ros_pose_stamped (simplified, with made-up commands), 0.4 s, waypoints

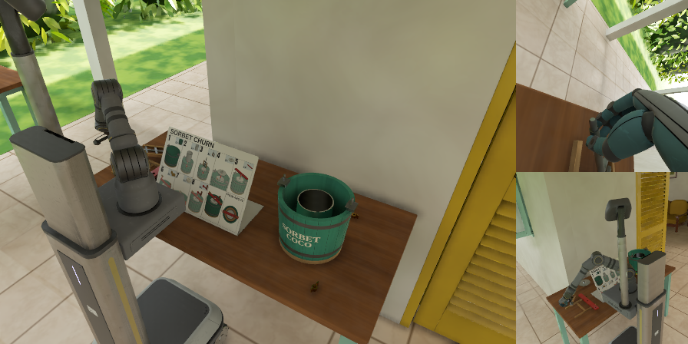R 364 435 795, 25 -28 -93, 62 78 -7, 6, tips 14 30 103, 18 50 105, 4 49 104. Base. Camera -534 -837 1700, 69 43 -59, 53 -85 1
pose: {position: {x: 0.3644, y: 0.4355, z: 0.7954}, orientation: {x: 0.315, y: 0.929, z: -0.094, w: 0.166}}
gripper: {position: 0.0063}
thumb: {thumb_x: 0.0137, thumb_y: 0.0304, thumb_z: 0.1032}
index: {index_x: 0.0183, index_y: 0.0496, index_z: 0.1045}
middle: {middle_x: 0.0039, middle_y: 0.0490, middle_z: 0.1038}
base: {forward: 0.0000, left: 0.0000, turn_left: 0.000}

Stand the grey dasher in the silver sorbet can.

pose: {position: {x: 0.4150, y: 0.3946, z: 0.8874}, orientation: {x: 0.314, y: 0.946, z: 0.000, w: -0.081}}
gripper: {position: 0.0000}
thumb: {thumb_x: 0.0143, thumb_y: 0.0395, thumb_z: 0.1001}
index: {index_x: 0.0176, index_y: 0.0419, index_z: 0.1016}
middle: {middle_x: 0.0040, middle_y: 0.0469, middle_z: 0.1029}
base: {forward: 0.0000, left: -0.0001, turn_left: 0.000}
